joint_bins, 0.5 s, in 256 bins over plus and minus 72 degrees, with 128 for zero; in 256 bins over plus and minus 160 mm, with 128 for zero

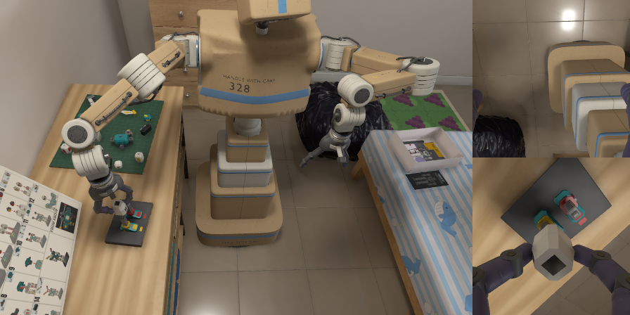R joints 116 8 132 64 61 41 71, 473 -450 932, -1 4 -100, -60 80 4, 32, tips 0 -23 145, 0 26 146. L joints 115 32 -99 118 -84 19 -95, 345 220 967, 0 0 -100, 0 -100 0, 126, tips 0 75 146, 0 -74 147. Torso joints 469. Base. Camera 943 -171 1784, -61 9 -79, 6 100 7

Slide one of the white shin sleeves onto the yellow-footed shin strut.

124 130 131 122 126 129 130 34 128 128 128 128 128 128 128 128 128 128 128 128 128 255 128 128 128 128 128 128 128 128 128 128
